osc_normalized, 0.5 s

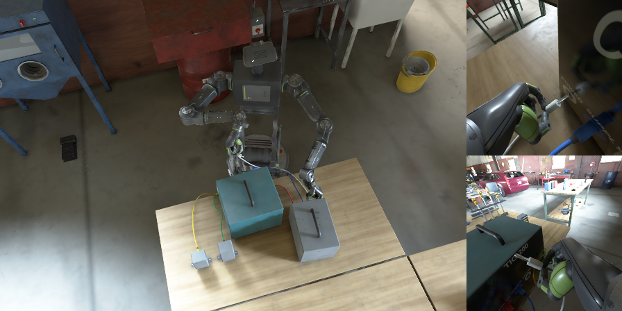R 489 -78 255, 51 38 -77, 59 -81 0, 0, tips 16 35 106, 19 53 109, 7 45 63, -10 43 56, -22 42 51. L 635 364 19, 36 -24 -90, 12 -95 30, 0, tips 18 -37 107, 22 -54 109, 7 -45 63, -10 -43 56, -22 -42 50. Base. Camera 1520 112 2040, -50 -10 -86, -10 99 -6

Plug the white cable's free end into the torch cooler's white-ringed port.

[0.000, -0.001, 0.000, 0.000, 0.000, 0.000, 0.99, 0.000, 0.000, 0.000, 0.000, 0.000, 0.000, 0.000, 0.000, 0.000, 0.000, 0.000, 0.000, 0.000, 0.000, 0.000, -0.076, -0.027, 0.037, 0.000, 0.000, 0.000, 1.00, 0.000, 0.000, 0.000, 0.000, 0.000, 0.000, 0.000, 0.000, 0.000, 0.000, 0.000, 0.000, 0.000, 0.000, 0.000, 0.000, 0.000, 0.000]
